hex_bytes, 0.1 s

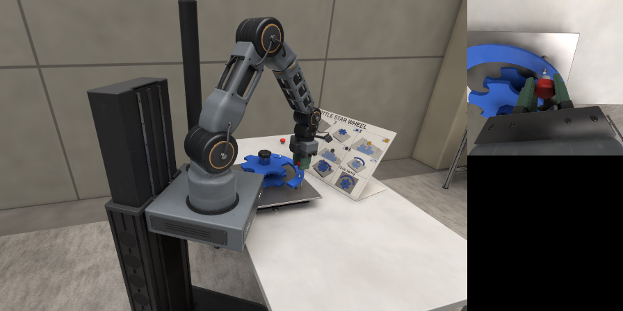R 255 448 879, 0 100 0, 44 0 -90, 30. Base. Camera 607, 0 42 91, 100 0 0

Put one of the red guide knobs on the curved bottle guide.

7FB7FE845800800800C91800800800
